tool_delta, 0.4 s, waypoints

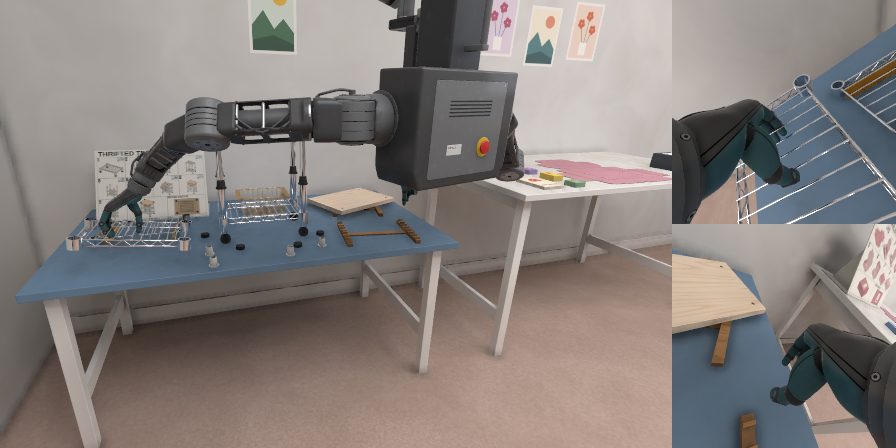R 301 441 1520, -5 100 4, 39 -2 92, 25, tips 15 19 124, 15 75 126, 6 44 74, -10 40 66. L -637 425 1080, 0 100 2, 94 0 33, 56, tips 14 -11 124, 21 -84 125, 4 -79 125, -12 -83 122. Base. Camera 529, 1 34 94, 100 -2 0

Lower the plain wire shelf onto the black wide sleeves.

R500500500500500500499t500500500i500500500m500500499r500500499 L501501495499500500485t502481498i500512499m500501500r499503500 B500500500
